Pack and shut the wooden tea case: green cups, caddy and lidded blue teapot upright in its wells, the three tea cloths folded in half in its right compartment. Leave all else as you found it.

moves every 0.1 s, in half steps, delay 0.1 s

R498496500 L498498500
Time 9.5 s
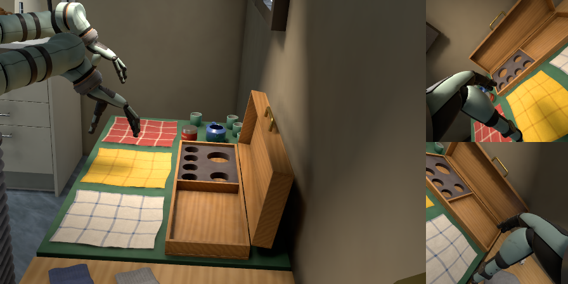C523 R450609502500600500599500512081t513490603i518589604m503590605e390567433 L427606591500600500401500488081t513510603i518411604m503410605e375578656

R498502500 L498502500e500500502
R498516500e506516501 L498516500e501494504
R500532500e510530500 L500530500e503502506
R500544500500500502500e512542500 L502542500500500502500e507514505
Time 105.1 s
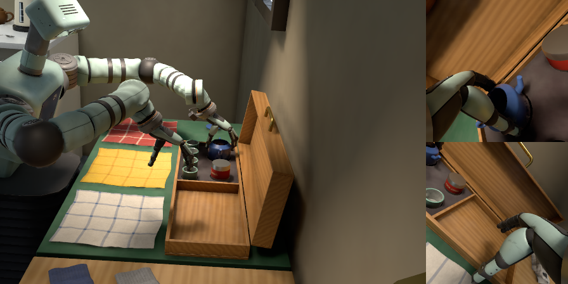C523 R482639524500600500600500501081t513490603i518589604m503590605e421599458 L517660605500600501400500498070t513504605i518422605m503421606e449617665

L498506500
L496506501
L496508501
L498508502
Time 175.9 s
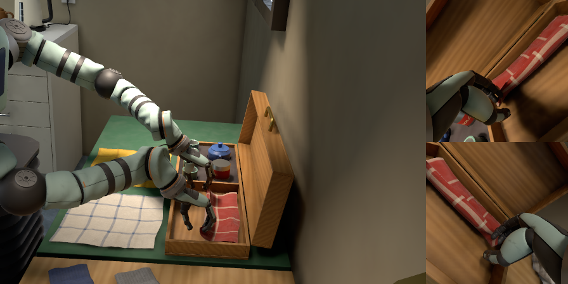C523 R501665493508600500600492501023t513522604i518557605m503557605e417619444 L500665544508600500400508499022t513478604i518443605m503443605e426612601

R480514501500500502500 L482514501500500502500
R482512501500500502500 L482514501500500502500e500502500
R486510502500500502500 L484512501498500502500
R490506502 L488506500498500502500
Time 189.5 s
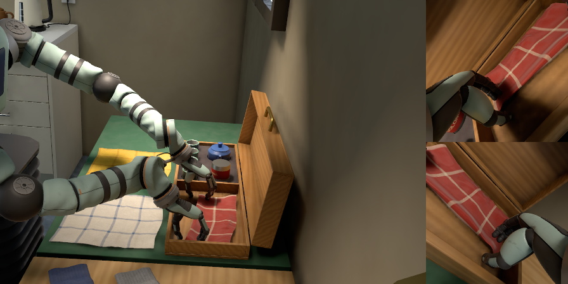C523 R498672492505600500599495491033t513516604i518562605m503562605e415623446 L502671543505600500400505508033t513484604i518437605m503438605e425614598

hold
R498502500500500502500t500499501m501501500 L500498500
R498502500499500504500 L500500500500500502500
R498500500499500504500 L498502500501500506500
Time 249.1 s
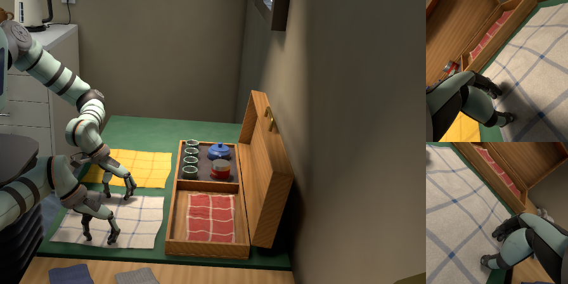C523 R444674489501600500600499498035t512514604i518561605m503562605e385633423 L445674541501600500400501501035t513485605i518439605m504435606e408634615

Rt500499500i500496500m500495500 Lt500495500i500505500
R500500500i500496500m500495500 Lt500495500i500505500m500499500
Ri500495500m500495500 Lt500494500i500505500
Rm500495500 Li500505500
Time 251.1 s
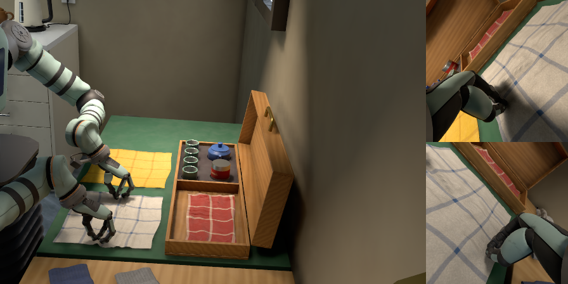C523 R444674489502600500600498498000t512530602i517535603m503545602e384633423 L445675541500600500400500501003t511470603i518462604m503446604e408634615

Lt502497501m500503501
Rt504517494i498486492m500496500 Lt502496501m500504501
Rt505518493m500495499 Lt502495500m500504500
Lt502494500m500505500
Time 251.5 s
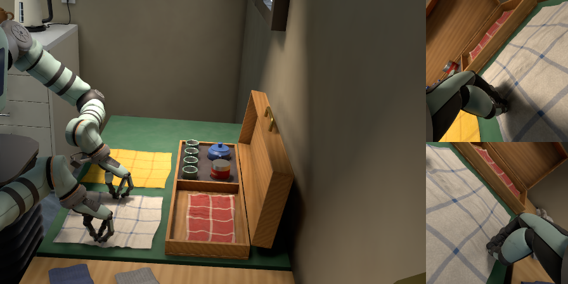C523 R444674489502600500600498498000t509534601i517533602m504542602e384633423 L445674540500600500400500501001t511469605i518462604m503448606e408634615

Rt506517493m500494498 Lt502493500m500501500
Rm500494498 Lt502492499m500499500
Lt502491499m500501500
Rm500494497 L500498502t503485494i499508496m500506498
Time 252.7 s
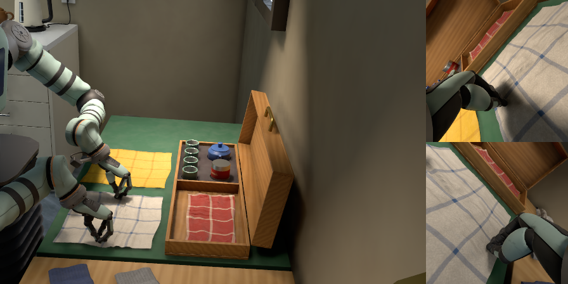C523 R444674489502600500600498498000t509535601i517533602m505541604e384633423 L445674541500600500400500501000t510457603i518463604m503453605e408634615

Lt503497500i500504497m500502499
Lt504486495i499510495m500506497
Lt505477488i497515492m501509495
R498494500 L498496500t505478488
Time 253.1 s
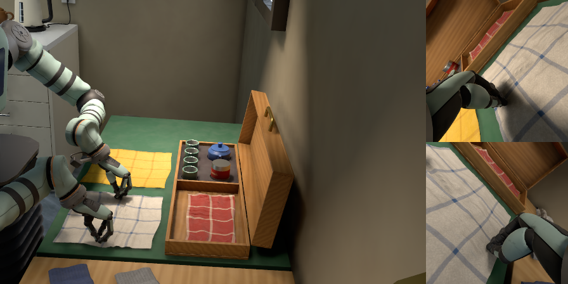C523 R444674489502600500600498498000t509535601i517533602m505541604e384633423 L445674540500600500400500501000t509456603i517464603m502453605e408634615

R498492500 L498492500i498514492m502509495
R498490502 L498488500t506481489i498513493
R498486502 L498486502
R498484500 L498486502
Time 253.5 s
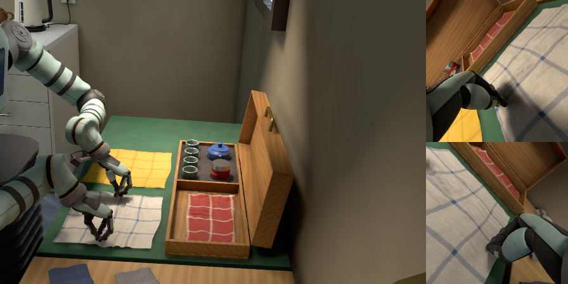C523 R444672489502600500600498498000t509535601i517533602m505541604e385632423 L445672541500600500400500501000t510454602i517465603m504452605e408633615

R498484500 L498486500t505483489i499510493
R498486500 L498486500t503492496i500504496m500506497
R498490500t505513495i499495497m499494498 L498488500t502498500i501500498m499503499
R498492502t504506498i501500500m498498499 L498492500t501505503i501494501m499501500
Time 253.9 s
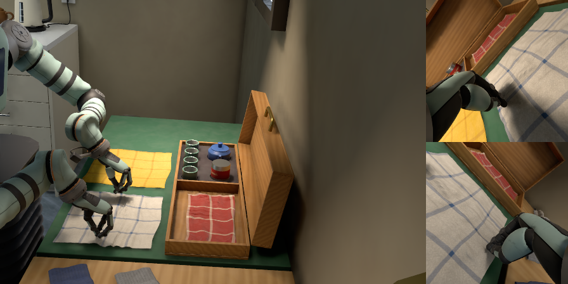C523 R444670489502600500600498498000t509535601i517533602m505541604e385632423 L445670540500600500400500501000t511455602i519466601m503452605e409633615

R498494502t503497501i501505502m498500500 Li500494502
Rt502495502i501506503m499501501 L498496502t500506502i500495501m500501500
Rm500501501 Li501497501m500501500
Ri500502501
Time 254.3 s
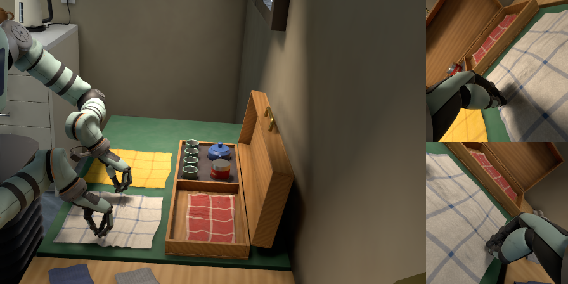C523 R444670489502600500600498498000t511531603i518539605m503542605e385632423 L445670541500600500400500501000t510456603i518462601m502452606e409633615

Rt502504499i500497499m500498499 Lt501504501
Rt503514494i498491495m500495497 Li501498501
Rt504522489i498486492m501492495 Lt500504501
Rt503517492i498489494m501494497 Li502498501
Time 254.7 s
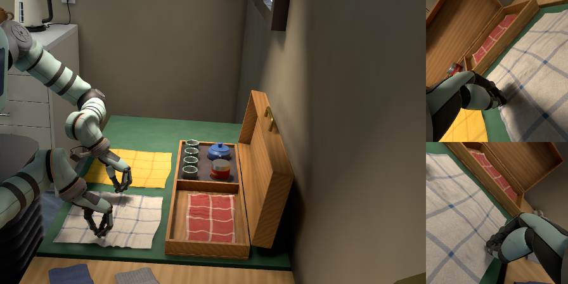C523 R444670489502600500600498498000t511535601i518537603m503540604e385632423 L445670541500600500400500501000t510456603i519462602m502452606e409633615

Rt502509496i499494497m500497498
Rt502500500i502503501m499504501 Lt499511503i502495502m500496501
Rt501482503i504523505m499520503 Lt499527504i502479504m500483501
Rt500467503i501539504m500535502 Lt498538503i502464503m499476501
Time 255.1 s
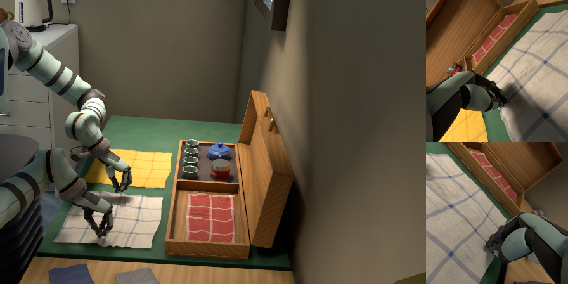C523 R444670489502600500600498498000t511534601i520541605m503545605e385632423 L445670541500600500400500501001t509465605i521456604m502447607e409633615

Rt500466503i501535502m500533501 Lt501531501i501466500m501476499
Rt501475501i498524499 Lt502523499i500477499m501483499
Rt501488500i497512498m501510499 Lt502512498i497489498m501490498
Li497496500
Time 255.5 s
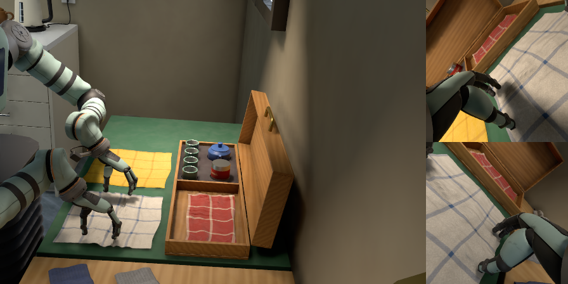C523 R444670489502600500600498498064t511501605i520577607m503578606e385632423 L445670541500600500400500501063t511498606i522422604m503423606e409633615

Ri498502499 Lt501503499i497499500
Rt501500500i499500499m500500499
Lm501500500
Li499500501
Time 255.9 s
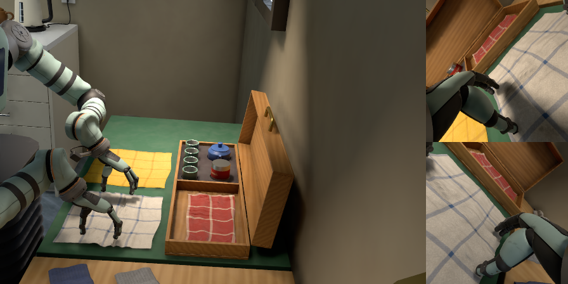C523 R444670489502600500600498498067t512499604i518578605m504579605e385632423 L445670541500600500400500501067t511500605i519421604m503421605e409633615

Lt501500499
hold
hold
hold
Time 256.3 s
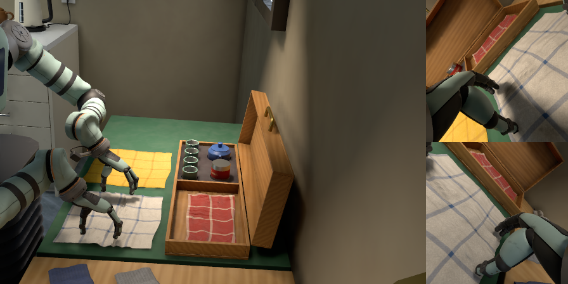C523 R444670489502600500600498498067t512499604i518579605m503579605e385632423 L445670541500600500400500501067t512500604i518421605m504421606e409633615

hold
hold
hold
hold
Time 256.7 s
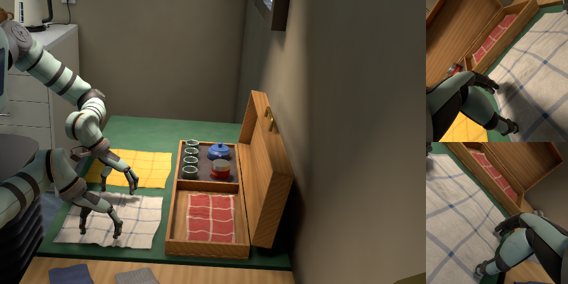C523 R444670489502600500600498498067t512499604i518579605m503579605e385632423 L445670541500600500400500501067t512500604i518421605m504421606e409633615

hold
hold
hold
hold
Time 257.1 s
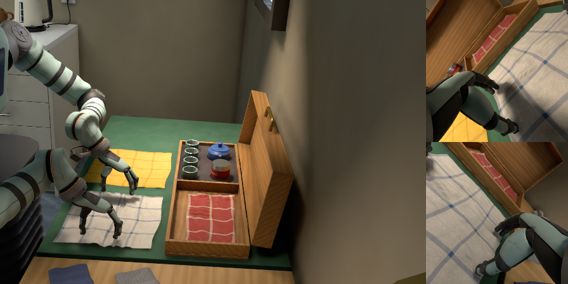C523 R444670489502600500600498498067t512499604i518579605m503579605e385632423 L445670541500600500400500501067t512500604i518421605m504421606e409633615

hold
L498498500
R500500500 L498500500
R500502500 L498502500
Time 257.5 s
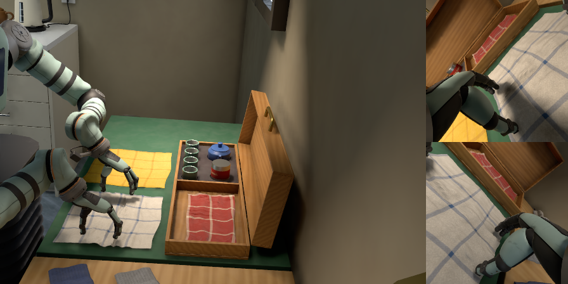C523 R444670489502600500600498498067t512499604i518579605m503579605e385632423 L445670540500600500400500501067t512500604i518421605m504421606e409633615

R500504500 L498506500
R500508502500500502500 L498508500
R502510502 L498510502
R502508502 L500510502
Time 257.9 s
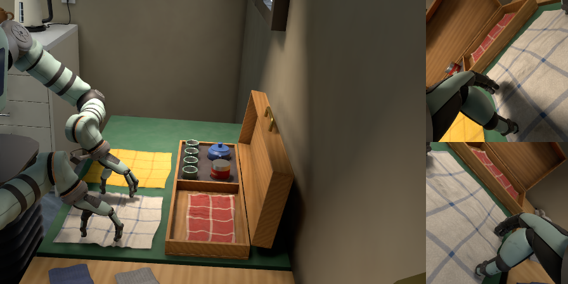C523 R445672489501600500600499498067t512499604i518579605m503579605e385632423 L445672540500600500400500501067t512500604i518421605m504421606e408634615

R500506502 L500506500
R500504500 L498504500
R500502500
L498500500
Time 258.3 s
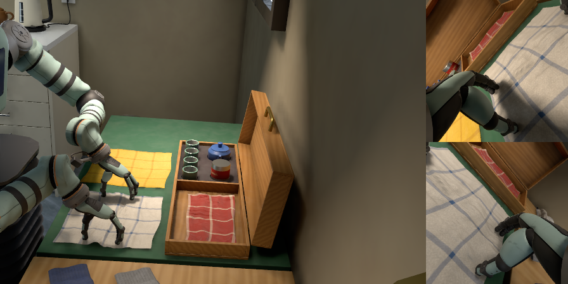C523 R445674489501600500600499498067t512499604i518579605m503579605e385633423 L445674540500600500400500501067t512500604i518421605m504421606e408634615

hold
hold
hold
R498498500 L498498502
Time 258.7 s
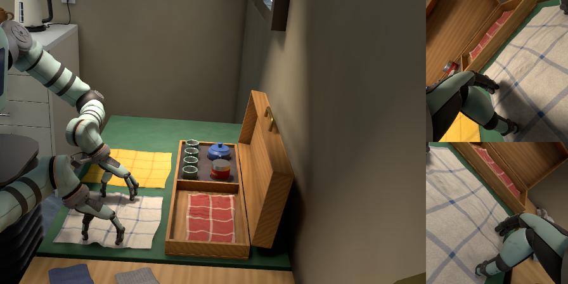C523 R445674489501600500600499498067t512499604i518579605m503579605e385633423 L445674540500600500400500501067t512500604i518421605m503421606e408634615

R498500500 L498500502
R498502502 L498502500
L498502500
hold
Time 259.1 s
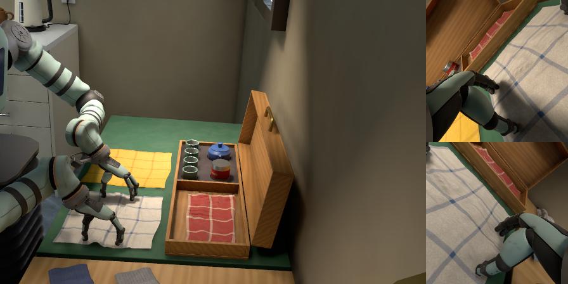C523 R445674489501600500600499498067t512500604i518579605m503579605e385633423 L445674540501600500400501501067t512500604i518421605m504421605e408634615

R498502500 L498504502m500501500
Rt501501500
L498504500
R498504500
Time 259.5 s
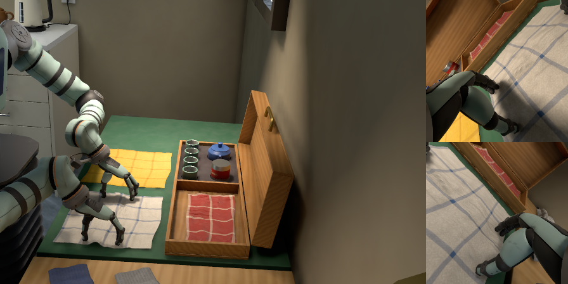C523 R445674489501600500600499498067t512500604i518579605m503579605e385633423 L445674540501600500400501501067t512501604i518421605m504421605e408634615

Lt501499500
hold
Rt502501500m501499501
hold
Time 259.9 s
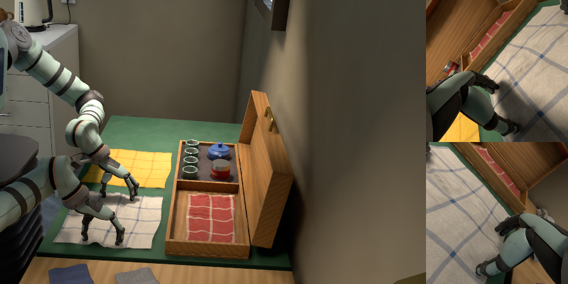C523 R445674489501600500600499498067t512500604i518579605m503579605e385633423 L445675540501600500400501501067t512500604i518421605m504421605e408634615

Lt501499501
Rt501504501i500498500m500498501 Lt501496501i500501500m500503501
R498504502500500502500t500509500i500492500m500492500 Lt500491501i500507500m500508501
Rt500514500i500488500m500488500 Lt500489500i500512500m500513501
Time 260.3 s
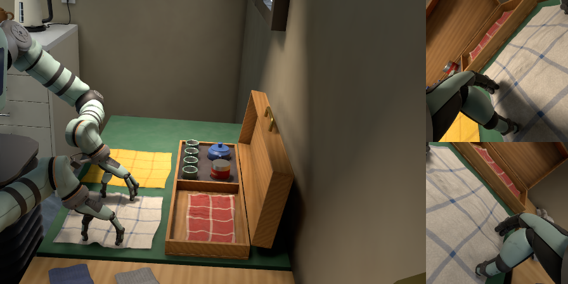C523 R445674489501600500600499498065t512501604i518576605m503579605e385633423 L445674540501600500400501501065t512499605i518423605m503421605e408634615

Ri500488500 Li500511500
R498502500t501500500i500488500m500501500 Lt500490500i500511500m500499500
R498504500t500497500i500488500m500502500 L496504501t500490500i500512500m500499500
Ri500488500 Lt501490500i500512500
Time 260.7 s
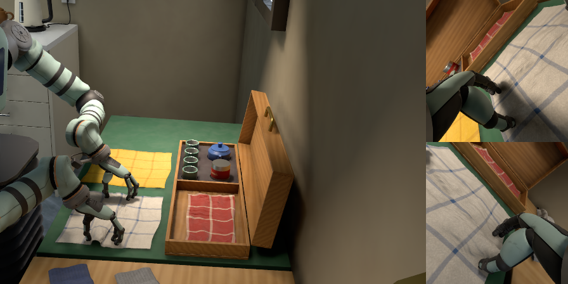C523 R445674489501600500600499498050t512507604i518563606m503576605e385633423 L445674540501600500400501501050t512492605i518437606m503422605e408634615

Rt500504500i500499499m500498500 Lt501490500i500511500
Rt501509500i499497499m500496500 L498502502t501503500i499507500
Rt501513499i499495498m500495499 Lt501498500i499506499m500503500
Rm500495500 L496504501t500494499i499510498m500506500
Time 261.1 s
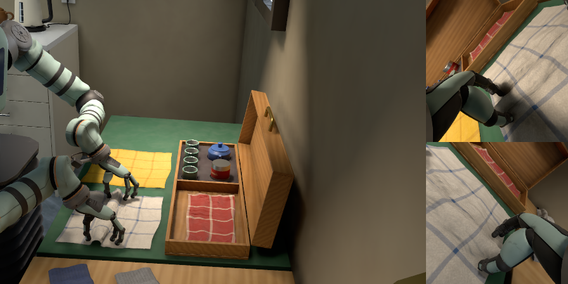C523 R445674489501600500600499498049t512507604i517560605m503577605e385633423 L445674540501600500400501501044t513489605i518441607m503423606e408634615

Lt500489498i499511497
Rt501511500i500498500m500495501
Rt501509500i500497500m500494500 Lt500492499i500508498m500506500
R498506500t501508500m500494500 L498504500i500504499
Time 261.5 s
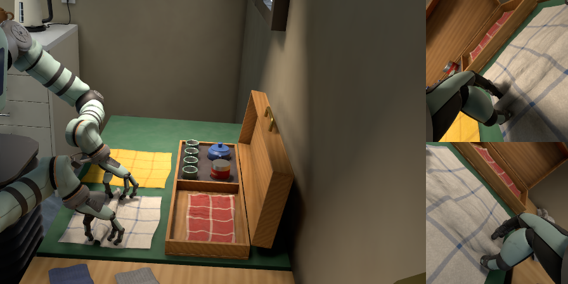C523 R445674489501600500600499498040t513513604i517556604m503575605e385633423 L445674540501600500400501501028t513478603i517451604m504425605e408634615

R498506500t501509499i500497500m500493500 Lt500497500i500503500
R498504500 L496504501t500497500i500503500m500507500
Rt501509499i500498500m500494500 Lm500508500
Rt500508499i500498500m500493500 Lt500497499i500503499
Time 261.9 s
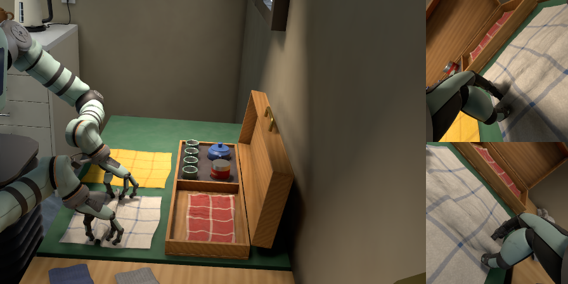C523 R445674489501600500600499498033t513517604i517553604m503572605e385633423 L445674540501600500400501501022t513475603i517455604m504426605e408634615

R498506500t500507499i500497500 Lt500497499i500503499m500509499
Rt500507499m500493500
Ri500498499
Rt500506499i500498499m500492499 Lm500508500
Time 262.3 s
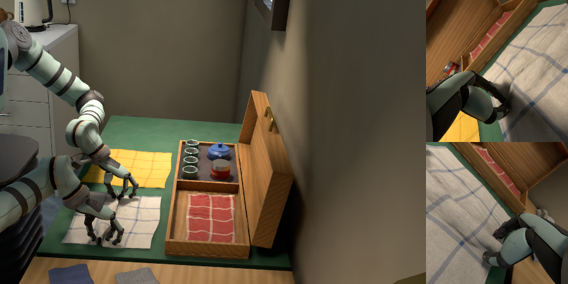C523 R445674489501600500600499498027t513521604i517550604m503571605e385633424 L445675540501600500400501501017t513473603i517457603m504428605e408634615

Rt500505499 Li500501500
hold
Ri500499500 Lt500499500
Rt501504499 L496504501i500501500
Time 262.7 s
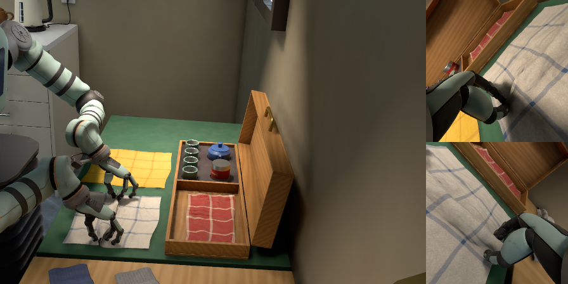C523 R445675489501600500600499498023t513523603i517549603m503568604e385633424 L445674540501600500400501501017t513472603i517458603m504428605e408634615

Rm500494500
Ri500499500 Lt500499500m500508500
R496506501t500504500 Li500501500
hold
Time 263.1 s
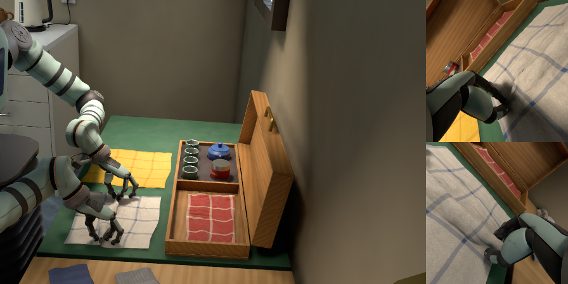C523 R445675489502600500600498498020t513525603i517548603m503567604e385633424 L445674540501600500400501501016t513472603i517458603m504429605e408634615

Ri500499500 Lt500498500i500502500
Rt500503500m501493500
Ri500498500 L494502501m500508499
Lm500509499
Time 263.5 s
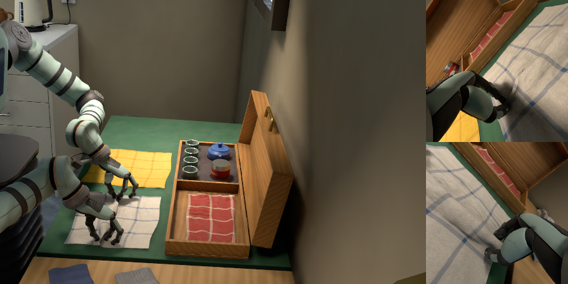C523 R445674489502600500600498498019t513526603i517547604m503568605e385633424 L445674540501600500400501502015t513472603i518459604m504430605e408634615

R496506501t500503499 L496504501t500497499i500502499
R496504501i500499500m500492500 Li500503499m500506500
hold
hold
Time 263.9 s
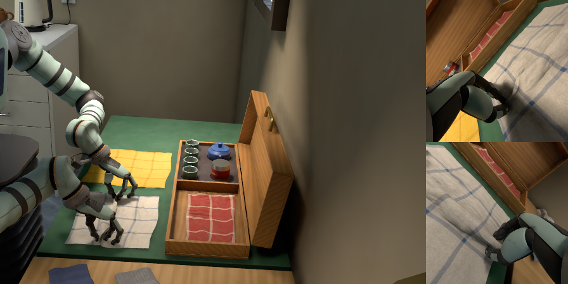C523 R445674489502600500600498498015t514528603i517545604m503567605e385633424 L445675540501600500400501501013t513472603i518459604m504433605e408634615

R494506501t500502500i500499500
Lm500506500
Rm500492499
Ri500499500
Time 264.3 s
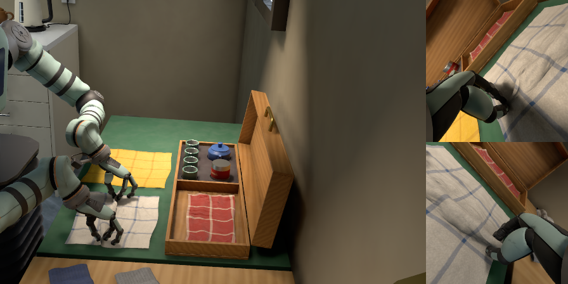C523 R445674489502600500600498498014t514530603i517545604m503567605e385633424 L445674540501600500400501501013t513472603i518460604m504433605e408634615

Rt500502499i500498499m500491499 Lt500495499i499503499
R494504501t501510496i500493497m500488498 Lt501488496i499508497m500509499
Rt502517492i500489494m501486497 L494502501t502480492i498513494m500512498
Li498514493
